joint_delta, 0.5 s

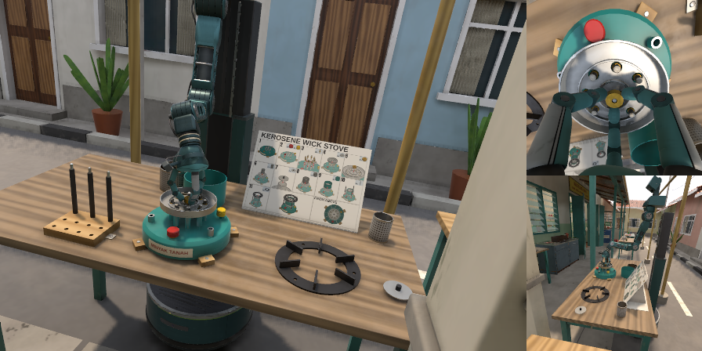R joints -18 11 90 20 -66 148, 472 163 135, 0 0 -100, -68 -74 0, 28, tips 0 -21 151, 19 11 151, -20 12 152. Torso joints 827. Base. Camera 1309 621 595, -89 -26 -36, -32 94 12

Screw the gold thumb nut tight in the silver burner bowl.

R501500518498483504524t500486501i512506501m487508501
